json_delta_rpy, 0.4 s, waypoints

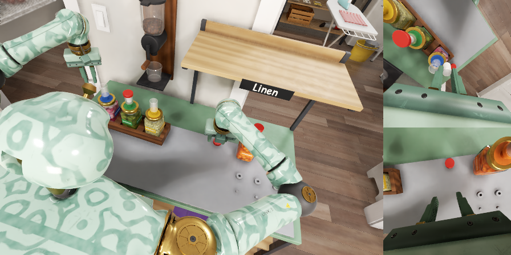R 515 -250 176, 26 3 -96, 12 -99 0, 44. L 553 283 275, -1 -1 -100, -54 84 0, 20. Base. Camera 0 -220 802, 65 9 -75, 26 -96 11

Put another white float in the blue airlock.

{"right": {"position": {"x": 3.1, "y": -115.1, "z": -28.3}, "rotation": {"roll": -0.4, "pitch": 0.1, "yaw": -2.2}}, "left": {"position": {"x": 39.3, "y": -15.7, "z": 1.8}, "rotation": {"roll": -0.1, "pitch": -0.8, "yaw": 9.1}, "grip": 0.00}, "base": {"forward": 0.1, "left": 0.1, "turn_left": 0.0}}
